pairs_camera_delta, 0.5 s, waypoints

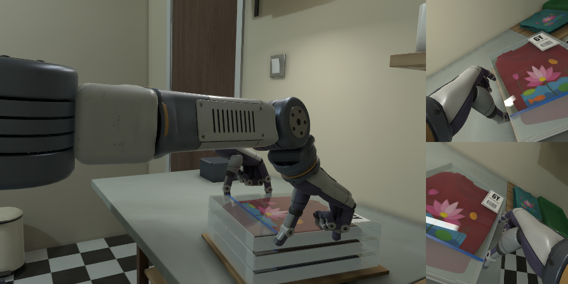R 168 158 572, -7 96 26, 95 -2 32, 71, tips 15 -17 120, 16 95 126, 6 43 74, -10 40 66, -22 39 60. L 86 124 799, 8 98 -16, -94 2 -33, 63, tips 14 9 122, 15 -96 126, 6 -43 74, -10 -40 66, -21 -39 60. Base. Camera 1118, 3 -99 -13

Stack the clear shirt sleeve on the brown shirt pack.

R: position x=-2 y=-45 z=-29 rotation rx=+0.1 ry=-0.5 rz=+0.0 grip=-1 thumb thumb_x=+0 thumb_y=+5 thumb_z=+3 index index_x=+0 index_y=+9 index_z=-2 middle middle_x=+0 middle_y=+0 middle_z=+1 ring ring_x=+0 ring_y=+0 ring_z=+1 little little_x=+1 little_y=+0 little_z=+0 | L: position x=-15 y=-49 z=+6 rotation rx=-0.3 ry=+0.0 rz=+0.1 grip=+7 thumb thumb_x=+1 thumb_y=+3 thumb_z=+1 index index_x=+0 index_y=-9 index_z=-2 middle middle_x=+0 middle_y=-1 middle_z=+0 ring ring_x=+0 ring_y=+0 ring_z=+0 little little_x=+1 little_y=+0 little_z=-1 | base forward=+0 left=+0 turn_left=+0.0
